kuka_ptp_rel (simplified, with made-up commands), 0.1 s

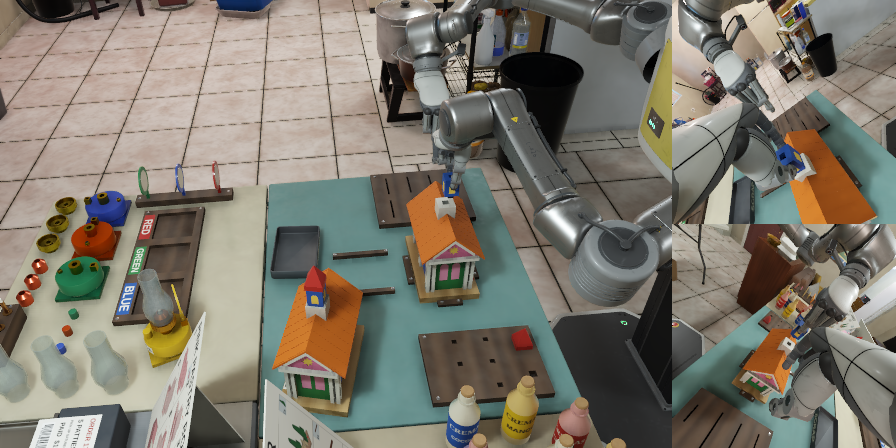R joints 75 69 -63 115 115 -59 -35, 570 -165 268, 1 1 -100, -2 100 1, 32, tips 13 17 134, 16 84 135, 7 47 80, -11 43 71. L joints 68 43 -50 113 92 -72 -11, 572 6 272, 0 1 -100, 0 100 1, 13, tips 15 -31 134, 16 -71 135, 7 -48 68, -11 -46 60. Torso joints 709. Base. Camera 843 1014 1008, -2 -77 -64, -100 6 -5

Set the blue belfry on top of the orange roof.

R: PTP_REL {A1 -0.22, A2 0.26, A3 0.07, A4 0.07, A5 0.09, A6 0.00, A7 -0.28}
R: GRIP(32.5)
L: PTP_REL {A1 -0.20, A2 -0.43, A3 -0.38, A4 -0.25, A5 -0.55, A6 0.28, A7 -0.04}
L: GRIP(0.0)
